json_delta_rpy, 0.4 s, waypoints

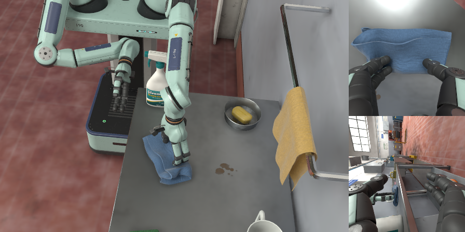R 536 56 876, 98 -1 -21, -21 0 -98, 96, tips 0 -60 177, 15 59 178, -15 59 178. L 787 306 918, 0 1 -100, -84 -54 -1, 80, tips 0 52 176, 15 -51 178, -15 -51 178. Camera 1563 323 2033, -64 -2 -77, -8 100 5

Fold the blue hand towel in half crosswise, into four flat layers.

{"right": {"position": {"x": 0.3, "y": -0.1, "z": -0.2}, "grip": 0.64, "thumb": {"thumb_x": 0.0, "thumb_y": -0.2, "thumb_z": 0.0}, "index": {"index_x": 0.0, "index_y": -0.2, "index_z": 0.0}, "middle": {"middle_x": 0.0, "middle_y": 0.2, "middle_z": -0.1}}, "left": {"position": {"x": 0.2, "y": 0.2, "z": 29.1}, "rotation": {"roll": 0.0, "pitch": 0.0, "yaw": 0.4}, "grip": 0.53, "thumb": {"thumb_x": 0.0, "thumb_y": 0.0, "thumb_z": 1.0}, "index": {"index_x": 0.0, "index_y": -0.4, "index_z": -0.6}, "middle": {"middle_x": 0.0, "middle_y": -0.4, "middle_z": 0.2}}}
